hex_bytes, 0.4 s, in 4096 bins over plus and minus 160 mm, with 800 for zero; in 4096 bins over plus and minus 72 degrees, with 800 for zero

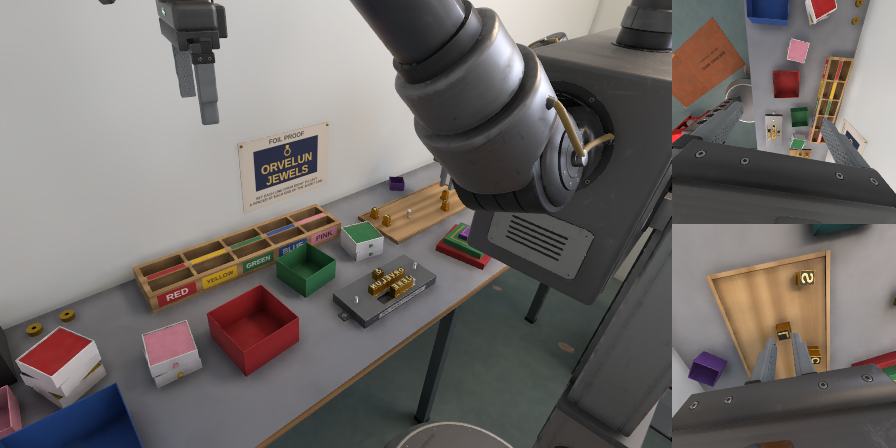R 397 637 1218, 0 100 0, 69 0 -73, 22. L -177 177 552, 0 100 0, -49 0 87, 110. Base. Camera 703, 2 55 83, 100 -4 0

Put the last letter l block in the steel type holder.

8047FA911800800800CCC800800800800800800000800800800
